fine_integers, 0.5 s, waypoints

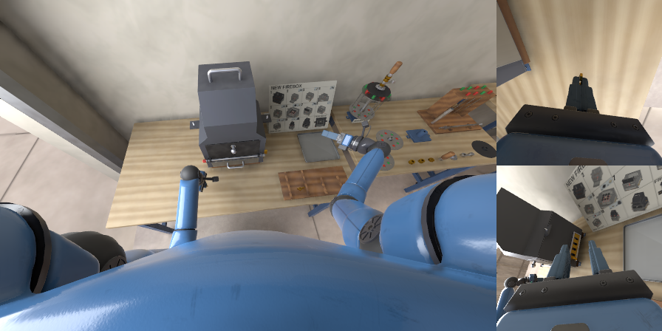R 599 -421 261, 70 63 -34, 32 -71 -63, 36. L 444 217 66, 17 0 -99, -96 23 -17, 3. Base. Camera 99 -1 905, 47 -3 -88, -6 -100 0
59935,-42054,26117,-20921,16,-10885,3625,44436,21694,6596,-18663,23526,-1644,322,0,0,0

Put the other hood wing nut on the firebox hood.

59654,-42249,26217,-20894,22,-10917,3625,44237,21564,6763,-18636,23499,-1641,0,909,614,557
